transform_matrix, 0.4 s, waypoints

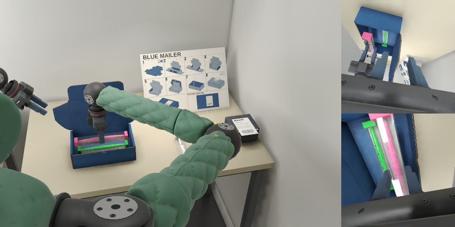R 789 -55 958, 0 0 -100, -97 -25 0, 29. L 842 175 1055, 17 -65 -74, 97 25 0, 40. Base. Camera -293 -334 1880, 81 1 -59, 2 -100 2
right matrix: 0.246 -0.969 0.003 0.789 -0.969 -0.246 0.000 -0.055 0.001 -0.003 -1.000 0.958; gripper: 0.029
left matrix: -0.187 0.967 0.171 0.842 0.717 0.253 -0.649 0.175 -0.671 0.001 -0.741 1.055; gripper: 0.040
base: 0.000 0.000 0.000

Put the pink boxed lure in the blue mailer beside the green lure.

right matrix: 0.246 -0.969 0.003 0.789 -0.969 -0.246 0.000 -0.056 0.001 -0.003 -1.000 0.913; gripper: 0.026
left matrix: -0.187 0.967 0.171 0.842 0.718 0.253 -0.648 0.175 -0.671 0.001 -0.742 1.056
